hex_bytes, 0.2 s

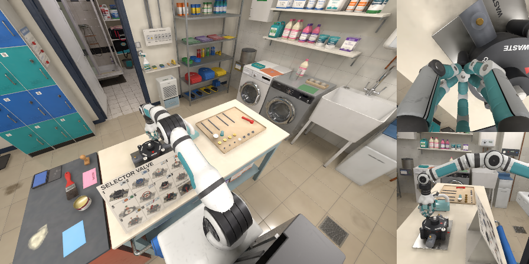R -322 753 711, 1 100 -1, -79 0 -61, 18, tips 0 -16 147, 16 -6 147, 10 14 146, -10 14 147, -15 -5 147. Base. Head -33 44. Camera 856, 0 70 71, 100 0 0

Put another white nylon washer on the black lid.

80680184B800800800FB67F37FE7FD7FD8177F38008008008008008008017EE800800800800800800
